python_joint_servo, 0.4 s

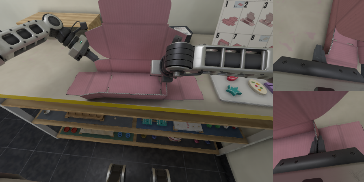R joints 84 31 -91 116 -135 85 -94, 485 -69 45, 62 2 -78, 3 -100 0, 2. L joints 77 48 -77 67 119 -75 -73, 551 225 42, 6 -65 -76, -100 -8 0, 0. Torso joints 343. Base. Head 5 50. Camera 116 7 362, 64 6 -76, 9 -100 0
right.servo_j([1.467, 0.541, -1.594, 2.031, -2.356, 1.481, -1.635])
right.gripper.move(0.002)
left.servo_j([1.347, 0.836, -1.342, 1.165, 2.080, -1.312, -1.266])
left.gripper.move(0.000)
torso.move(0.343)
base.move(0.000, 0.000, 0.000)
head.move(0.088, 0.872)

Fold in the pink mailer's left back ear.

right.servo_j([1.457, 0.537, -1.608, 2.029, -2.376, 1.477, -1.628])
right.gripper.move(0.000)
left.servo_j([1.346, 0.834, -1.360, 1.154, 2.134, -1.293, -1.291])
head.move(0.090, 0.870)
